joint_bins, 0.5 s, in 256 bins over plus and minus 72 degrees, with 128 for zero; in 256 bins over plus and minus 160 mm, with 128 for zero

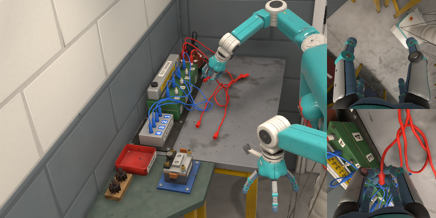R joints 64 91 -65 121 66 -74 -39, 467 -442 924, 41 -24 -88, 5 97 -24, 15, tips 0 -11 122, 12 0 122, 0 17 122, -15 0 123. L joints 120 97 -111 132 -71 78 -39, 328 346 984, -1 -1 -100, -1 -100 1, 126, tips 0 73 123, 73 0 123, 0 -73 123, -73 0 123. Torso joints 389. Base. Camera 528 1243 1881, 8 -83 -55, -100 -4 -9

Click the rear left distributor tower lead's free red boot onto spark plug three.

137 131 116 135 94 127 84 0 128 123 132 134 128 134 128 133 134 122 128 134 129 128 128 128 129 129 128 255 128 128 128 128 128 128 128 128 128 128 128 128 126 128 128 128
